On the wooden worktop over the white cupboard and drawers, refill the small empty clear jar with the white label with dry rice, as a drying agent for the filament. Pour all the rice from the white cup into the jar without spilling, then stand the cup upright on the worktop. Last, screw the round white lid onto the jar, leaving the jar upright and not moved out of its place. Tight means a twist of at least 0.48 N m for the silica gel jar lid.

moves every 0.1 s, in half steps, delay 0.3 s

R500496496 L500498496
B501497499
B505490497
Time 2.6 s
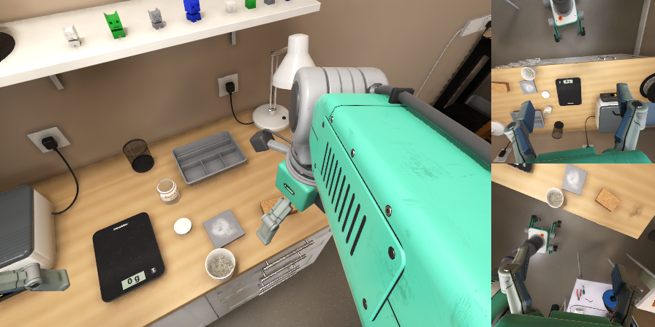C552 R518594296500600500581500559116e519521212 L426586259500600500419500441116e421531173

B510480495
B514470492
B518460489
L517498511 B522452486
B526445485
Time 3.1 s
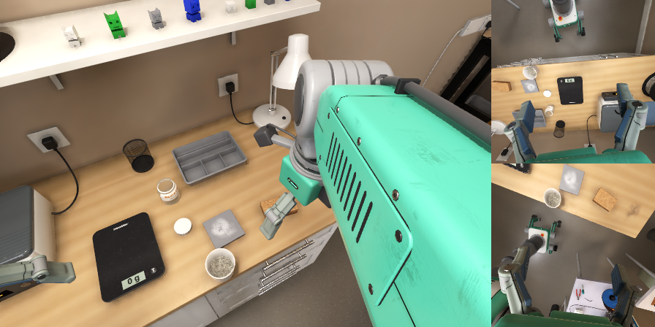C552 R520593299501600500582499558116e521521216 L428586262501600500418501442116e423531178

B528440483
B529437482
B530436482
B530436482
R497496495 B529438482
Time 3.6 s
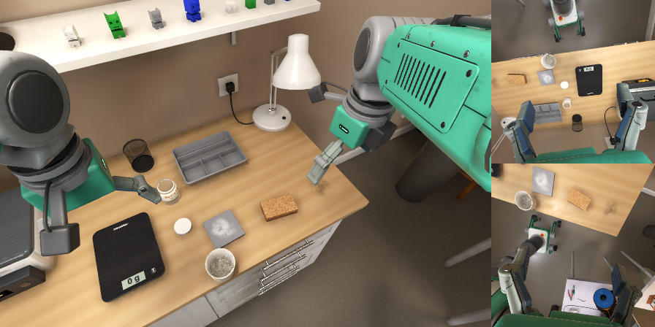C552 R544594324500600500585500553116e538521239 L451586293500600500415500447116e438531206

B528441483
B526446484
B522453486
B518461489
B514470492
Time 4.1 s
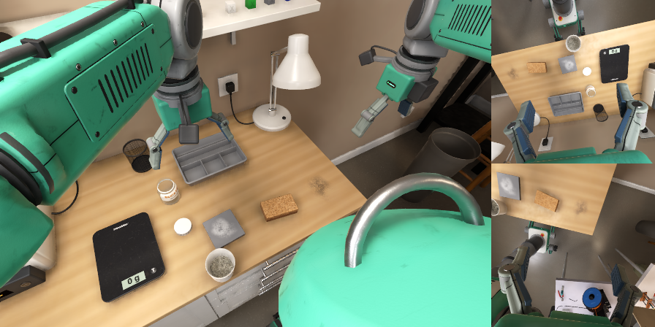C552 R571594352500600500588500548116e560521266 L476586326500600500412500452116e458531239

B510480494
B505491497
hold
hold
hold
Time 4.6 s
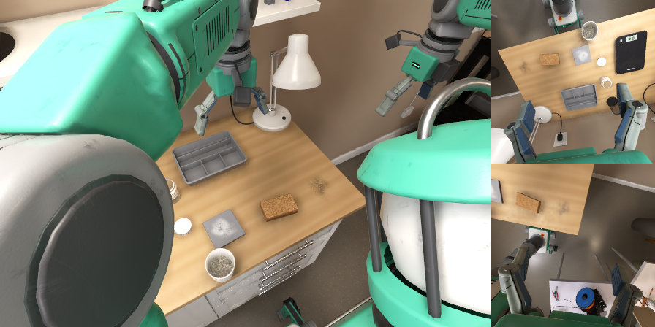C552 R587594365500600499589501545116e573521280 L491586343499600499411499455116e470530257

hold
hold
hold
hold
hold
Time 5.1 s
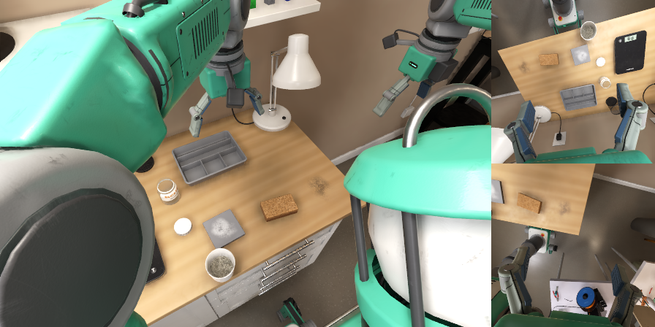C552 R585593364500600500589500545116e573521281 L489586341500600500411500455116e470530258

hold
hold
L488520483495496497482
L481544470487492493500
L470572455481488487500
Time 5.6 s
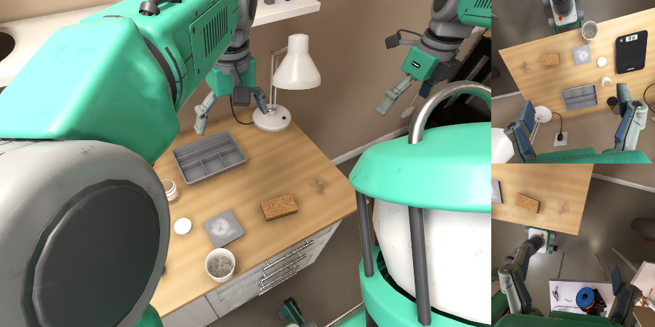C552 R586594365500600500589500545116e574521282 L490586342500600500411500455116e471531259

L464588446477484484500
L462598439473482483500
L464598439473482483500
L467594444474482481500
L469592449474482479500e432540524
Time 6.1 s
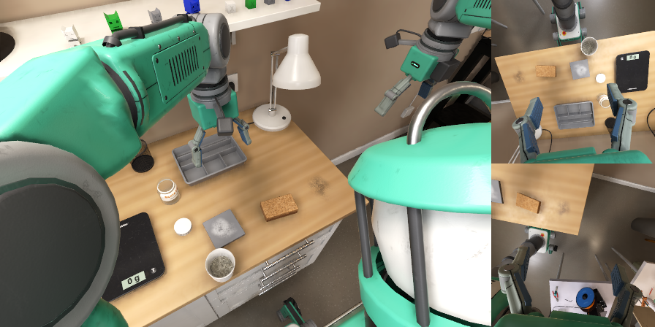C552 R586594364500600500589500545116e574521282 L484602333510599486416501446098e464531258

L471588451474480479500
L472586454474482479500
L473580460475482477500
L476578465477482476500
L475576469477480476500
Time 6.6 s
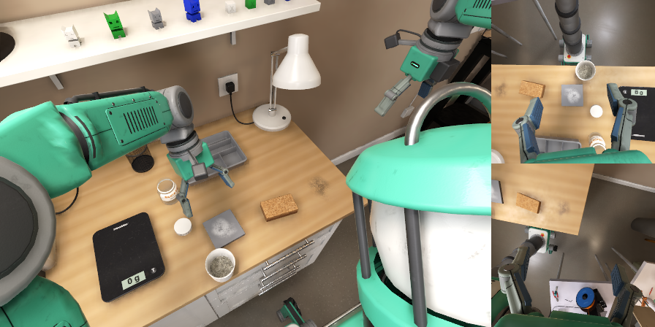C552 R586594364500600500589500545116e574521282 L476627320530589467426500433098e448539262

L476574471479482476500
L475570477480482474500
L476566482482482473500
L475566485482480473500
L478566488484482475500
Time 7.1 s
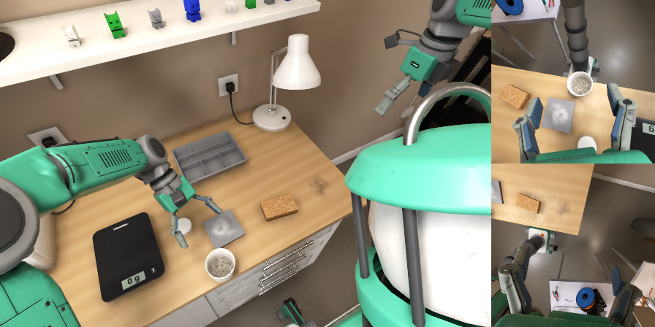C552 R586594364500600500589500545116e574521282 L470647313554572457437500422098e432554268

L491570487486486480500
R502498499 L506572485491490485500e472580514
L518562484496494491500
L522544485
L517520490
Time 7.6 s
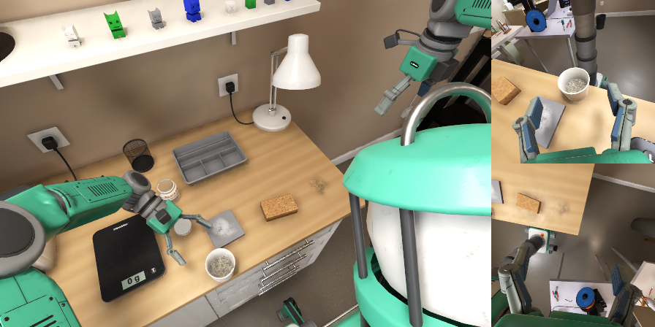C552 R585594364500600500589500545116e574521282 L465665310574552457450500414098e419575272

hold
L502498499
hold
hold
hold
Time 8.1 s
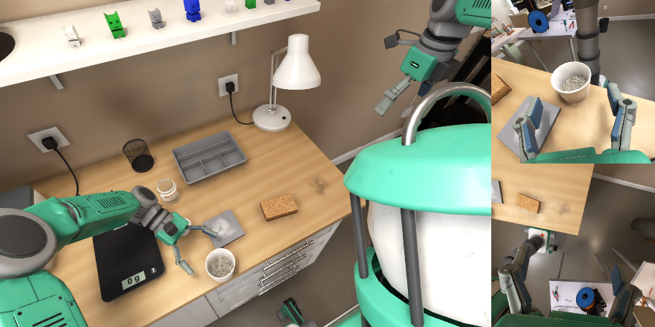C552 R586594364500600500589500545116e574521282 L468674307576550458451501413098e417583274

L502494499
L504494499
hold
L503496497
hold
hold
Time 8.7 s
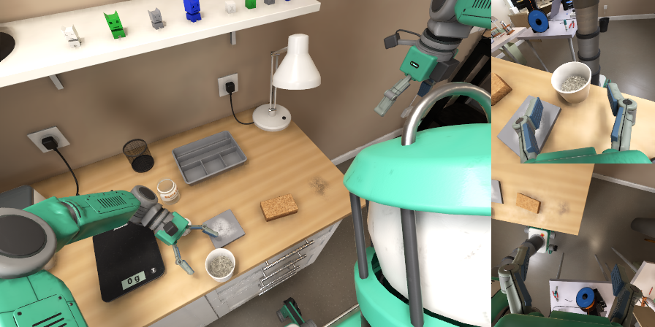C552 R586594364500600500589500545116e574521282 L469673307576550458451501413098e417583274

L519510488
L538522479500500502500
L553532470
L554530472
L545526476
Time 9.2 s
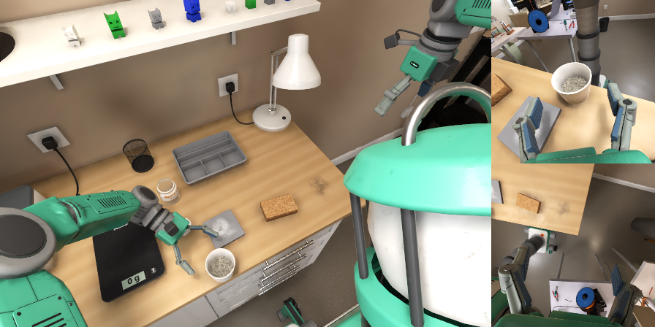C552 R586594364500600500589500545116e574521282 L470674307576550458451501413098e417583274

L531518483
L515508489
hold
hold
hold
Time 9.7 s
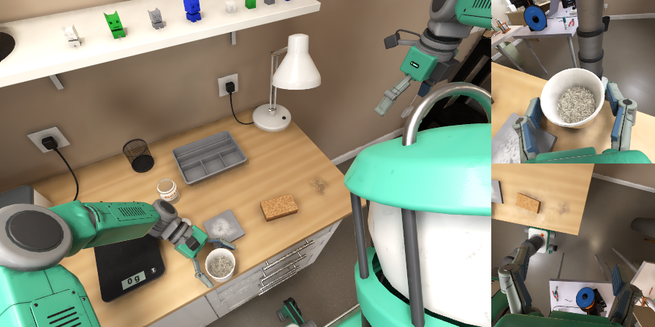C552 R586594364500600500589500545116e574521282 L481682301575550458451500413098e420586277

L500498498
hold
hold
L500498498
hold
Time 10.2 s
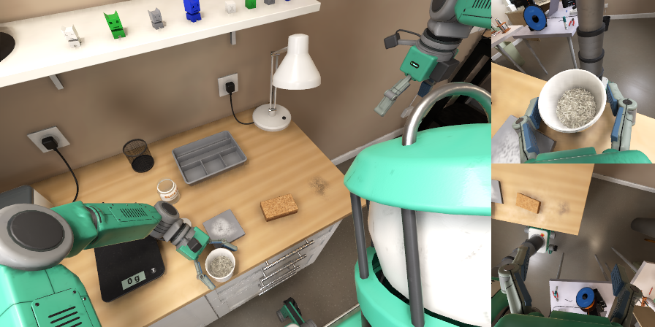C552 R586594364500600500589500545116e574521282 L482682300575550458451500413098e420586277

hold
L500498498500500500462
hold
hold
hold
hold
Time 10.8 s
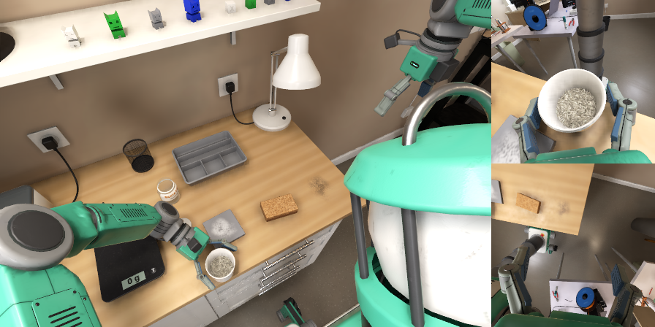C552 R586594364500600500589500545116e574521282 L482682300575550458451500413098e420586277

hold
L496484501500498500500
L485458509500494500500
L472436520502490500500
L460426529501486502500
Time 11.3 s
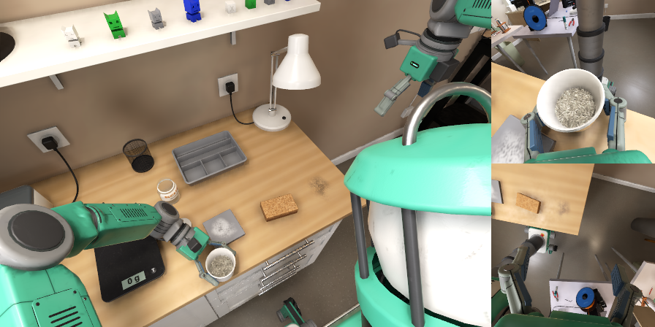C552 R586594364500600500589500545116e574521282 L482682300575550458451500413076e420586277

L445434540501482502500
L432450551501476504500
L422464557502474507500
L417472560502472509500
L417478562502472509500
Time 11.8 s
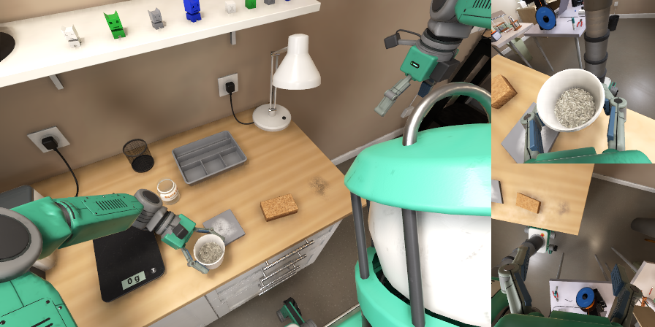C552 R586594364500600500589500545116e574521282 L473669307578552466460500408076e417576270

L417480562501472511500
L417480562503472511500
L418478562501472511500
L418478562501470511500
L418478562501470511500
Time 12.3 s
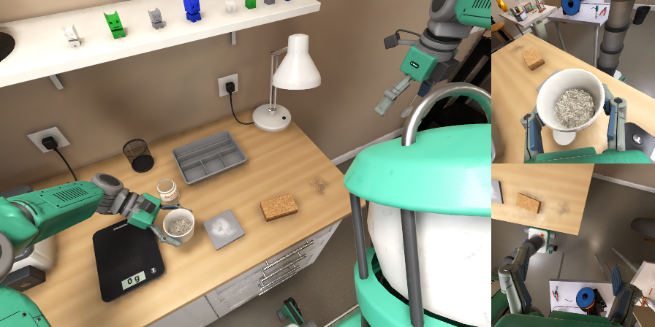C552 R586594364500600500589500545116e574521282 L452662322580558486483499401076e413574266

L417478562501472511500
L417480562500472510500
L421480561499472512500
L425482560497472514500
L444488552495476521500
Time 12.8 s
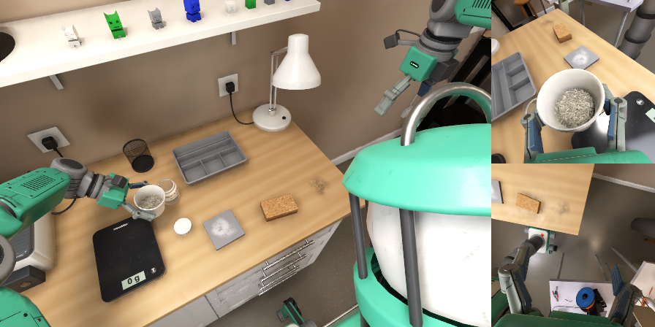C552 R585594364500600500589500545116e574521282 L430657339576565506508500400077e412577266

L471500540492482531500
L498506526491490537500
L516510512490496539500
L523512506488500540500
L524512504488500540500
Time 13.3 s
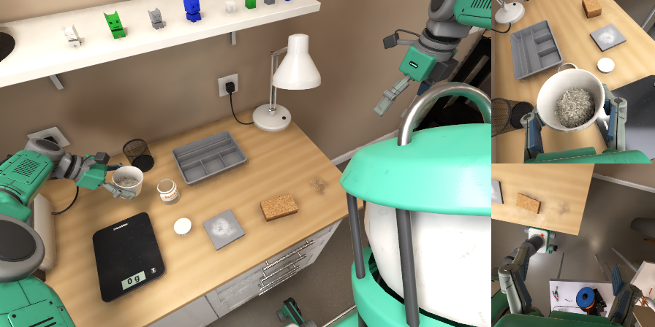C552 R585594364500600500589500545116e574521282 L413655353562576518529499404077e416581272

L521510505486500540500e560478532
L517506504486500540500
L518504502488500538500
L516504502489502534500
L513502499492500525500
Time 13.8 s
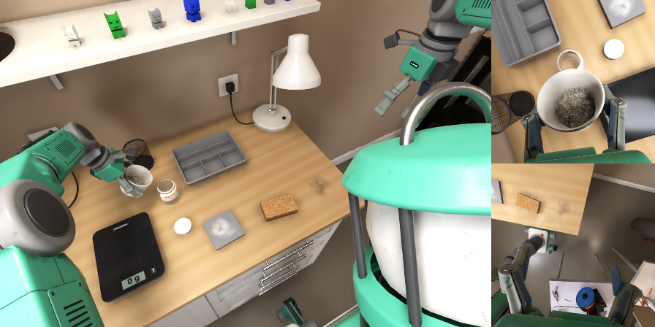C552 R585594364500600500589500545116e574521282 L417658355532594510531500405077e430571278

hold
L502496499
R499496496
hold
hold
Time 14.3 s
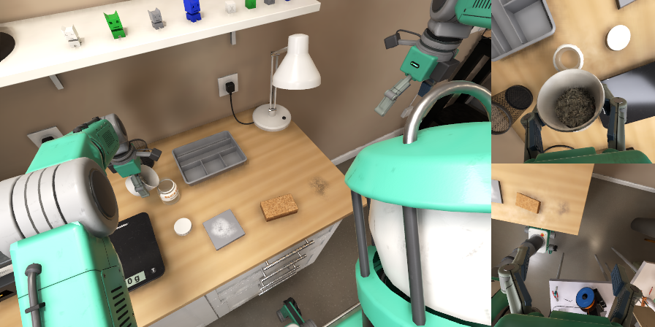C552 R586594365500600500589500545116e574521282 L420660356508600502531500405076e443567284

L501496496
hold
hold
hold
hold
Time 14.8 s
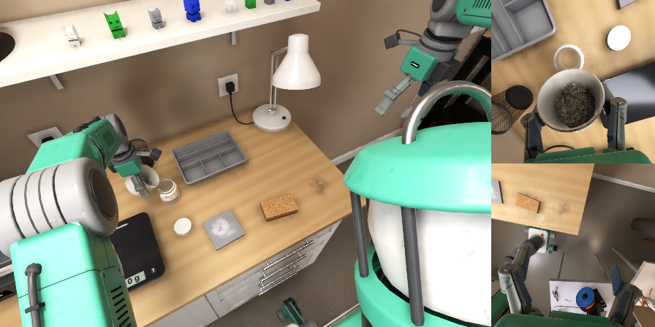C552 R586594364500600500589500545116e574521282 L420660356509600503531500405077e443567284

hold
hold
hold
L501496496498502508500
L501496496496502516500
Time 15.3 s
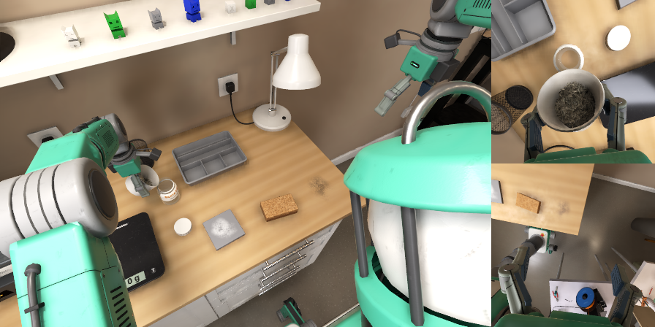C552 R586594364500600500589500545116e574521282 L420660356509600503531500405076e443567284

L505496497495500521500
L505496497492500525500
L507496498491500527500
L505496497492502525500
L505496497493500521500
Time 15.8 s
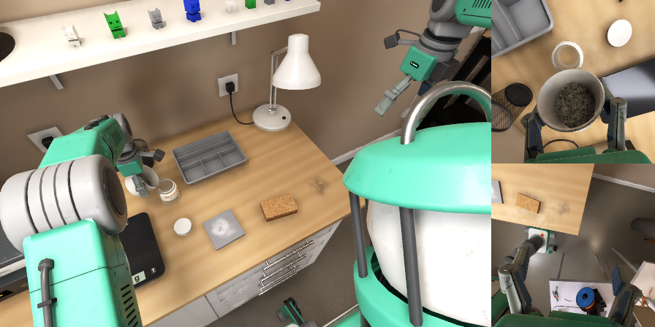C552 R586594364500600500589500545116e574521282 L420660356500600500531500405076e448566285

L505496497493500519500e526514513
L504496499496500517500
L504494499496500516500
L503494497497500512500e508512508
L503496497498500510500
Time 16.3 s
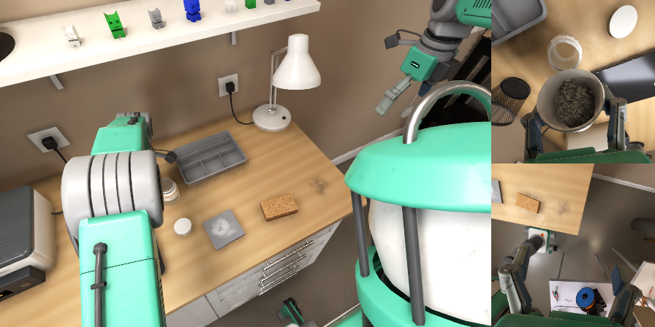C552 R586594364500600500589500545116e574521282 L421660356480598493531500405077e459567289

L501496496498500508500e499510504
L502496499498500508500e499512506
L502496499498500508500e495512505
L503496497499500506500e496512507
L501496496499500506500e496512507
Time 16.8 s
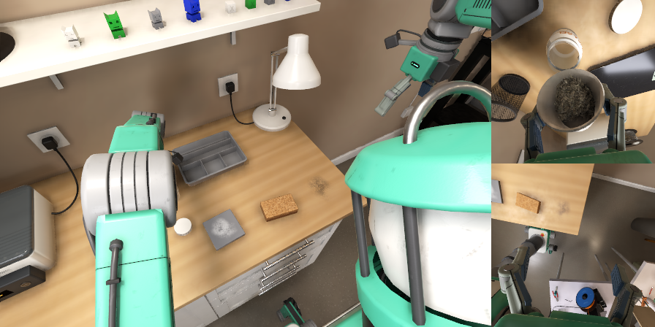C552 R586594364500600500589500545116e574521282 L422659357471595491530500405076e463568290

L500496498499500506500e495510503
Le495512505
L501496496499500504500
L501494496499500504500e493508502
L501494496499500504500e489510503
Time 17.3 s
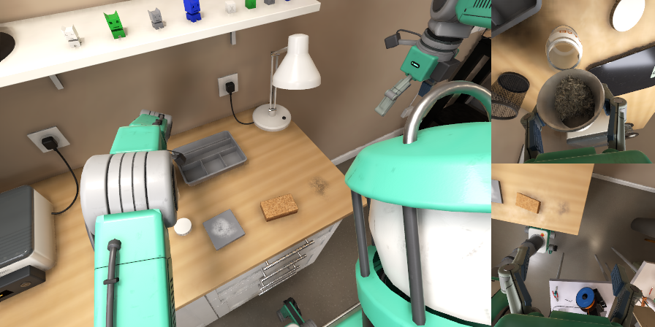C552 R586594364500600500589500545116e574521282 L422659357465593489531500405076e463569290

L499496498499500504500e487512503
Le491512504
L500496498500500502500
L501496496500500502500e491508502
L501496496499500504500e493510504
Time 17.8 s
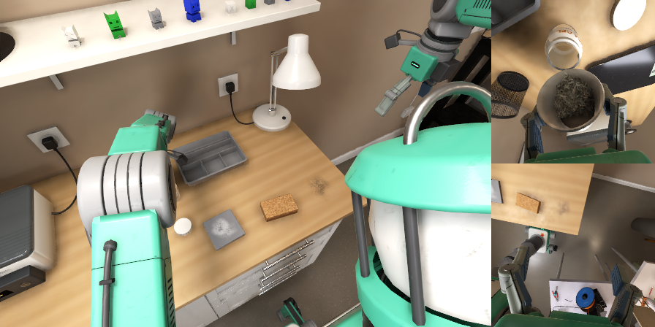C552 R586594364500600500589500545116e574521282 L423659357462591488530500405076e462569290

hold
hold
hold
L501496496500500502500
L501494496499500506500e499512504
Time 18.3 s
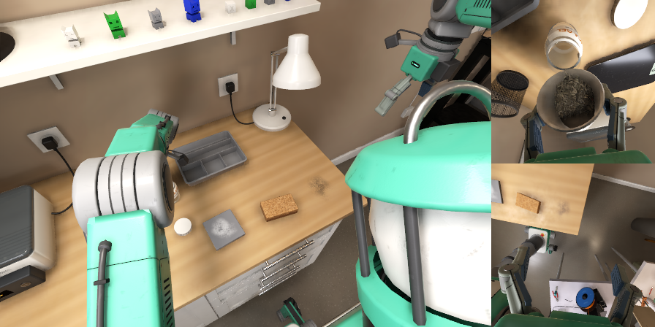C552 R586594364500600500589500545116e574521282 L423659357459590487531500405076e461569290

L503494497498500508500e499514506
L503496497498500508500e497514505
L500496498499500504500e497512505
L499498496500500498500
hold
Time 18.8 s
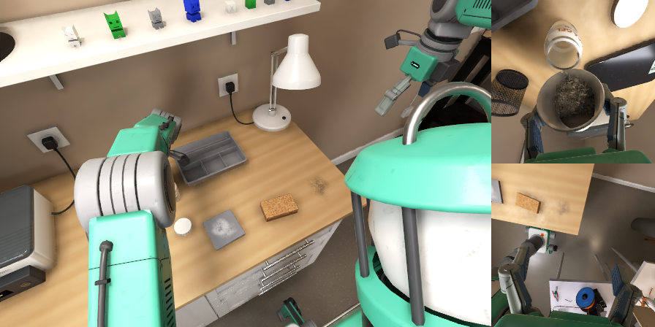C552 R586594364500600500589500545116e574521282 L423659357457589486531500405076e461570290

hold
hold
L500496498499500504500
L500494498498500508500
L502494499498500508500e502514507
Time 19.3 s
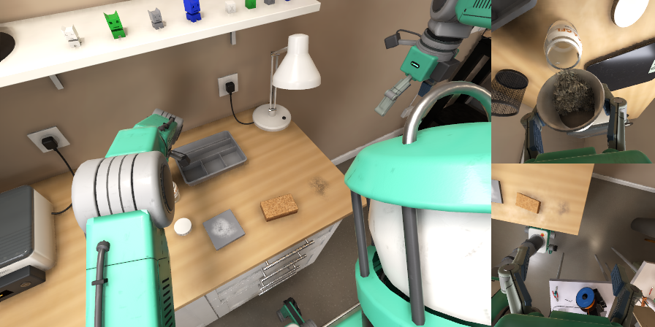C552 R586594364500600500589500545116e574521282 L423659357456589486530500405076e460570290

L501496496e491510504
L499498496500500498500e484508500
Le484508500
hold
hold
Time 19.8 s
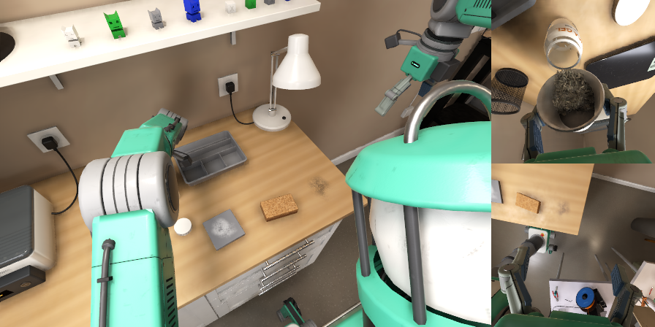C552 R586594365500600500589500545116e574521282 L424658357452587485530500405076e461571291

L501496496499500504500
hold
L500496498
hold
hold
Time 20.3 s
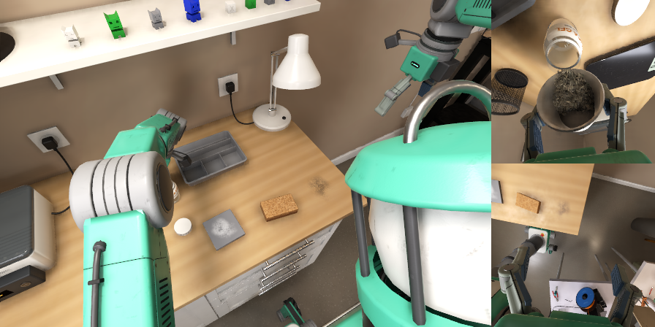C552 R586594364500600500589500545116e574521282 L423659357453587485530500405076e460571290

hold
hold
L499496496
hold
hold
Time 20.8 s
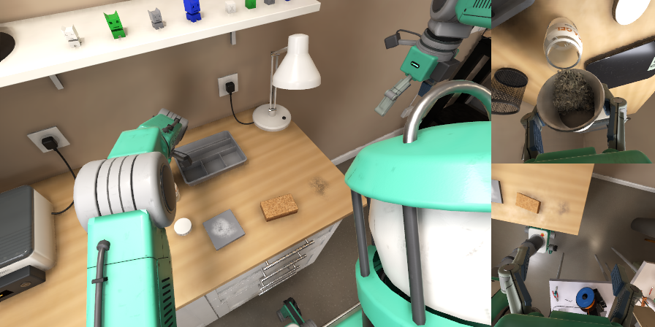C552 R586594364500600500589500545116e574521282 L423659357452586484530500405076e460571291

L499494496499500504500
L499494496499500506500
hold
L499496496502500499500
hold
hold
